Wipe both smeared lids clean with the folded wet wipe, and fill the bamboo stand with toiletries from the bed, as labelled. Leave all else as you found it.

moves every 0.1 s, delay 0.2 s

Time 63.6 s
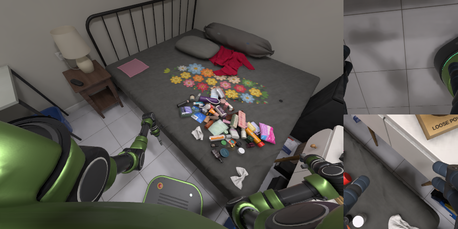C555 R665664281551586495499495400084t500449645i512550647m488550647e563655235 L467737358501600505553503415126t500575645i512426647m488426647e450651290

R437540536500496503500
R436540536500495503500
R436540535501495503500
R436541534501494503500
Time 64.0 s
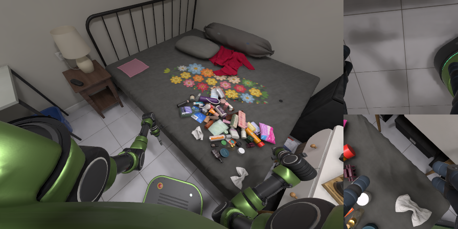C555 R644677293549587496503494400084t500449645i512550647m488550647e551656229 L467737358501600505553503415126t500575645i512426647m488426647e450651290

R436541533501494503500
R436541533502493503500
R436541532503493504500
R437540531503492504500
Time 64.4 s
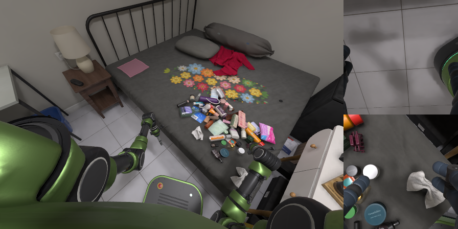C555 R624690305546589499509494401084t500449645i512550647m488550647e547655221 L467737358501600505553503415126t500575645i512426647m488426647e450651290

R439539529504492504500
R446533526504493503500
R457527520503495502500
R472516512
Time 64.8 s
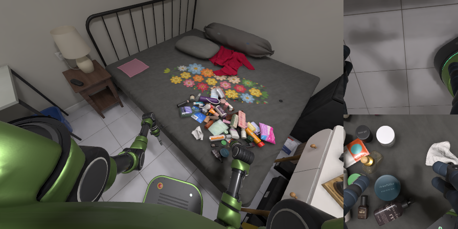C555 R604703315543590505517497402084t500449645i512550647m488550647e548654216 L467737358501600505553503415126t500575645i512426647m488426647e450651290

R485508506501498501500
hold
hold
hold
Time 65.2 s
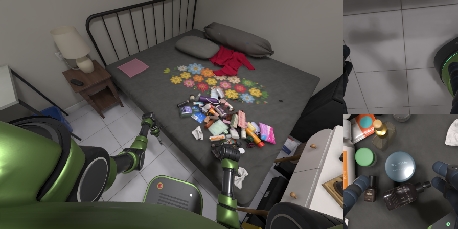C555 R595708320542590508521499402084t500449645i512550647m488550647e550654215 L467737358501600505553503415126t500575645i512426647m488426647e450651290

hold
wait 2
R502499500
hold
hold
